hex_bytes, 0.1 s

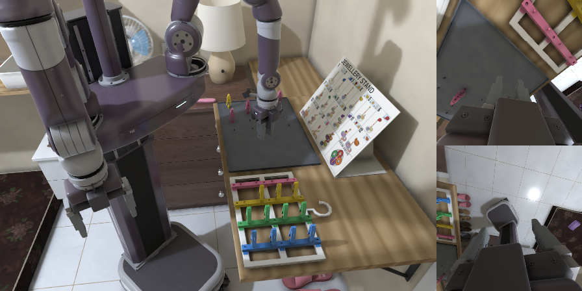R -252 531 411, 1 100 0, -88 0 -47, 94. L 146 683 892, 1 100 -1, -81 0 -59, 30. Base. Camera 802, -2 63 77, 100 3 0

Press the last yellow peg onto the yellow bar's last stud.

80080080080080080000072775780D8057F7714ADE800800800
